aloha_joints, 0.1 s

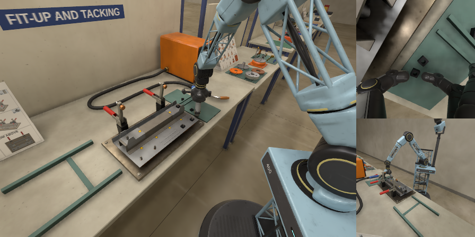R joints 43 41 -17 109 17 29 20, 404 -538 822, -1 -7 -100, -2 -100 7, 26, tips 0 -26 158, 30 125 157, 0 23 160, -30 124 157. Torso joints 477. Base. Camera 472 284 1433, 4 -77 -64, -99 -10 5
[0.747, 0.718, -0.299, 1.910, 0.305, 0.508, 0.357, 0.17, 0.000, -0.026, 0.158, 0.030, 0.125, 0.157, 0.000, 0.023, 0.160, -0.030, 0.124, 0.157, 0.477, 0.000, 0.000, 0.000]

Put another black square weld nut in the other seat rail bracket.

[0.745, 0.723, -0.299, 1.911, 0.310, 0.502, 0.363, 0.12, 0.000, -0.022, 0.158, 0.030, 0.125, 0.157, 0.000, 0.018, 0.160, -0.030, 0.124, 0.157, 0.477, 0.000, 0.000, 0.000]
